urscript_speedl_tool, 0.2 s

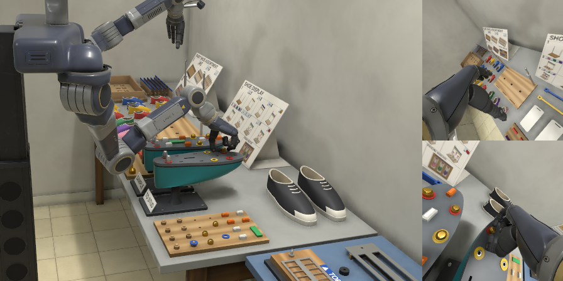R 77 599 1577, 4 100 1, 95 -4 32, 11, tips 17 28 107, 18 65 108, 6 44 66, -10 42 58, -22 40 53. L -116 324 2089, 0 100 0, -2 0 -100, 96, tips 15 12 123, 21 -106 124, 4 -106 125, -13 -107 122, -28 -104 102. Base. Camera 753, 2 33 94, 100 -6 0

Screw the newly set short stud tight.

speedl(in_tool([0.007, 0.007, 0.000, -0.03, 0.13, -2.11]), a=5) # right
rq_move(226) # right
set_thumb([0.000, 0.000, 0.000]) # right
set_index([-0.005, 0.001, 0.000]) # right
set_middle([0.000, -0.001, 0.018]) # right
set_ring([0.000, 0.000, 0.000]) # right
set_little([-0.005, 0.004, -0.003]) # right
speedl(in_tool([0.000, 0.000, 0.000, 0.00, 0.00, 0.00]), a=5) # left
rq_move(0) # left
set_thumb([0.000, 0.000, 0.000]) # left
set_index([0.000, 0.000, 0.000]) # left
set_middle([0.000, 0.000, 0.000]) # left
set_ring([0.000, 0.000, 0.000]) # left
set_little([0.000, 0.000, 0.000]) # left
set_base([0.000, 0.000, 0.00])
